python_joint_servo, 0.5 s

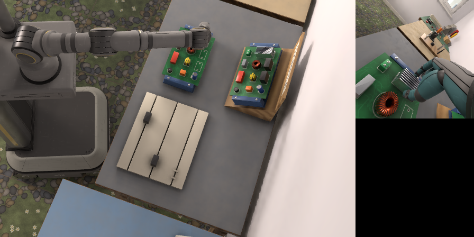R joints 14 67 32 44 7 59 -71, 648 94 49, 0 2 -100, 42 91 2, 19, tips 12 17 105, 13 60 105, 6 38 53. Torso joints 497. Base. Camera 437 -818 1687, 6 34 -94, 100 -6 4
arm.servo_j([0.237, 1.162, 0.563, 0.764, 0.119, 1.024, -1.246])
arm.gripper.move(0.019)
arm.move_thumb(0.012, 0.017, 0.105)
arm.move_index(0.013, 0.060, 0.105)
arm.move_middle(0.006, 0.038, 0.053)
torso.move(0.497)
base.move(0.000, 0.000, 0.000)

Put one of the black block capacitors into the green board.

arm.servo_j([0.255, 1.114, 0.566, 0.794, 0.125, 1.039, -1.233])
arm.gripper.move(0.025)
arm.move_thumb(0.013, 0.013, 0.105)
arm.move_index(0.013, 0.064, 0.105)
arm.move_middle(0.006, 0.037, 0.061)
